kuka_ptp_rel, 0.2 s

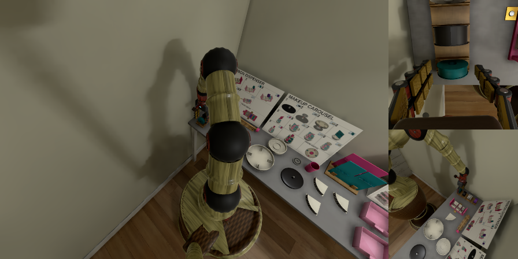R joints 40 24 35 86 0 35 45, 474 -367 67, -1 1 -100, -99 -10 1, 76. Torso joints 252. Base. Camera 29 137 931, 40 -38 -83, -69 -72 0

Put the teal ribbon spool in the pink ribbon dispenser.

PTP_REL {A1 -0.01, A2 1.07, A3 0.45, A4 -0.49, A5 0.00, A6 -1.05, A7 0.01}
GRIP(46.7)
